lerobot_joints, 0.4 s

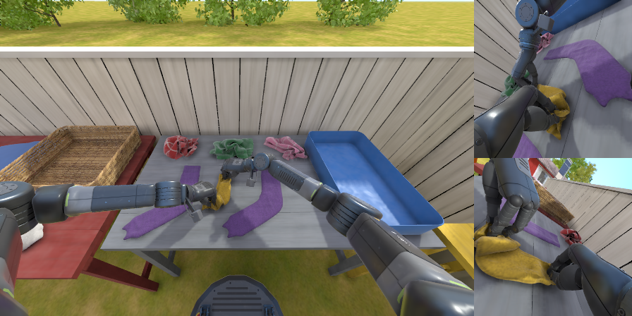R joints 54 17 -65 68 87 -39 -44, 549 48 796, 11 29 -95, 33 89 31, 0, tips 13 50 122, 20 53 126, 4 51 125, -13 47 122, -27 49 109. L joints 74 50 -104 117 35 -39 49, 413 108 804, 4 -4 -100, -74 67 -6, 0, tips 15 -43 125, 22 -54 127, 1 -50 126, -12 -46 122, -28 -49 109. Torso joints 294. Base. Head 0 43. Camera 94 1 1387, 70 0 -71, 0 -100 0
{"right_j1.pos": 54.2, "right_j2.pos": 17.3, "right_j3.pos": -65.1, "right_j4.pos": 67.7, "right_j5.pos": 86.8, "right_j6.pos": -39.0, "right_j7.pos": -43.6, "right_grip.pos": 0, "right_thumb_x.pos": 13.0, "right_thumb_y.pos": 49.7, "right_thumb_z.pos": 121.7, "right_index_x.pos": 19.5, "right_index_y.pos": 53.2, "right_index_z.pos": 125.9, "right_middle_x.pos": 4.0, "right_middle_y.pos": 50.8, "right_middle_z.pos": 124.7, "right_ring_x.pos": -12.7, "right_ring_y.pos": 46.8, "right_ring_z.pos": 121.8, "right_little_x.pos": -27.3, "right_little_y.pos": 48.7, "right_little_z.pos": 108.7, "left_j1.pos": 74.0, "left_j2.pos": 50.0, "left_j3.pos": -104.0, "left_j4.pos": 117.0, "left_j5.pos": 34.6, "left_j6.pos": -39.3, "left_j7.pos": 49.0, "left_grip.pos": 0, "left_thumb_x.pos": 14.7, "left_thumb_y.pos": -43.3, "left_thumb_z.pos": 125.0, "left_index_x.pos": 22.3, "left_index_y.pos": -54.3, "left_index_z.pos": 126.7, "left_middle_x.pos": 1.5, "left_middle_y.pos": -49.9, "left_middle_z.pos": 125.7, "left_ring_x.pos": -12.3, "left_ring_y.pos": -46.5, "left_ring_z.pos": 121.8, "left_little_x.pos": -27.9, "left_little_y.pos": -48.8, "left_little_z.pos": 108.9, "t1.pos": 294.0, "forward.pos": 0.0, "left.pos": 0.0, "turn_left.pos": 0.0, "pan.pos": 0.0, "tilt.pos": 43.0}

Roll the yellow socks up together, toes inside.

{"right_j1.pos": 54.1, "right_j2.pos": 17.3, "right_j3.pos": -65.1, "right_j4.pos": 67.7, "right_j5.pos": 86.7, "right_j6.pos": -39.0, "right_j7.pos": -43.6, "right_grip.pos": 0, "right_thumb_x.pos": 19.6, "right_thumb_y.pos": 75.9, "right_thumb_z.pos": 106.2, "right_index_x.pos": 19.8, "right_index_y.pos": 33.3, "right_index_z.pos": 116.7, "right_middle_x.pos": 4.7, "right_middle_y.pos": 43.0, "right_middle_z.pos": 120.6, "right_ring_x.pos": -12.7, "right_ring_y.pos": 46.7, "right_ring_z.pos": 121.8, "right_little_x.pos": -27.2, "right_little_y.pos": 49.2, "right_little_z.pos": 108.7, "left_j1.pos": 75.4, "left_j2.pos": 51.7, "left_j3.pos": -103.9, "left_j4.pos": 119.4, "left_j5.pos": 36.0, "left_j6.pos": -40.2, "left_j7.pos": 48.4, "left_grip.pos": 0, "left_thumb_x.pos": 19.9, "left_thumb_y.pos": -80.3, "left_thumb_z.pos": 105.5, "left_index_x.pos": 18.9, "left_index_y.pos": -31.1, "left_index_z.pos": 115.9, "left_middle_x.pos": 4.6, "left_middle_y.pos": -38.6, "left_middle_z.pos": 119.2, "left_ring_x.pos": -12.3, "left_ring_y.pos": -47.2, "left_ring_z.pos": 121.8, "left_little_x.pos": -27.8, "left_little_y.pos": -49.4, "left_little_z.pos": 108.9, "t1.pos": 293.9, "forward.pos": 0.1, "left.pos": 0.0, "turn_left.pos": 0.0, "pan.pos": -0.1, "tilt.pos": 43.0}
